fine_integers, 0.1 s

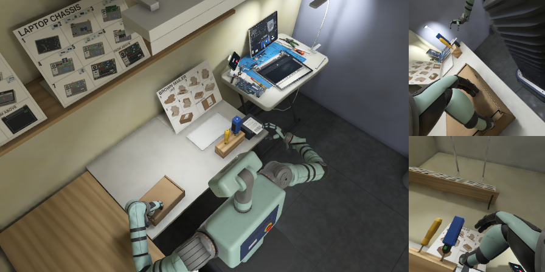R 305 -562 153, 76 54 -36, 50 -13 86, 58, tips 13 4 105, 17 75 105, 3 74 105. L 402 178 81, 0 6 -100, -7 100 6, 58, tips 13 -4 104, 17 -75 105, 3 -74 105. Base. Camera -202 456 1597, 41 -42 -81, -71 -71 1
30503,-56182,15285,14888,18420,15680,5808,1252,379,10466,1742,7473,10517,350,7421,10519,40241,17814,8145,-1086,31315,968,5787,1256,-379,10448,1719,-7462,10513,345,-7390,10530,0,0,0

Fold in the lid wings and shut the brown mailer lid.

30632,-60037,14801,15473,17846,15518,5783,1222,407,10462,1745,7458,10517,347,7390,10451,40209,17829,7829,-1042,31371,1042,5995,1265,-367,10447,1713,-7455,10516,408,-7732,10630,-2,6,0
